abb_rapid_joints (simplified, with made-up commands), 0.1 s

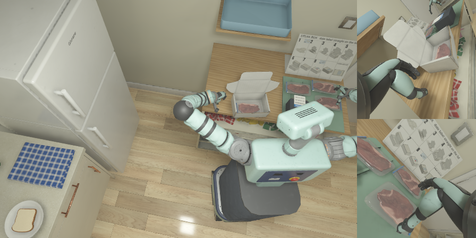R joints 30 104 -43 103 87 -45 52, 458 -515 990, -1 0 -100, 97 -23 -1, 81, tips 13 -16 100, 18 95 100, 4 96 102. L joints 130 84 -148 125 -24 5 119, 431 229 1016, 11 -13 -99, -63 75 -17, 35, tips 13 -15 104, 18 -63 105, 3 -63 105. Torso joints 279. Base. Camera -291 491 2250, 44 0 -90, -2 -100 -1
T_ROB_R: MoveAbsJ [30.2,103.9,-42.5,103.0,87.5,-44.5,52.1], v10, fine, tool0;
T_ROB_R: g_MoveTo 80.6;
T_ROB_R: Set_thumb [12.7,-16.2,100.1];
T_ROB_R: Set_index [17.6,94.8,100.5];
T_ROB_R: Set_middle [3.7,95.8,102.1];
T_ROB_L: MoveAbsJ [129.8,84.1,-147.9,124.6,-24.2,4.6,119.2], v10, fine, tool0;
T_ROB_L: g_MoveTo 35.4;
T_ROB_L: Set_thumb [12.7,-15.2,104.2];
T_ROB_L: Set_index [17.8,-63.0,105.1];
T_ROB_L: Set_middle [3.4,-63.4,104.9];
Set_torso [279.0];
Set_base [0.0,0.0,0.0];

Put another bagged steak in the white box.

T_ROB_R: MoveAbsJ [29.4,102.7,-42.9,102.9,84.4,-43.5,53.5], v50, fine, tool0;
T_ROB_R: Set_thumb [12.7,-22.2,96.1];
T_ROB_R: Set_index [17.6,100.8,96.5];
T_ROB_R: Set_middle [3.7,101.8,98.1];
T_ROB_L: MoveAbsJ [129.8,84.1,-147.8,124.5,-24.2,4.6,119.2], v10, fine, tool0;
T_ROB_L: Set_thumb [12.7,-14.8,104.4];
T_ROB_L: Set_middle [3.5,-62.6,104.8];
Set_base [0.0,-0.1,0.0];
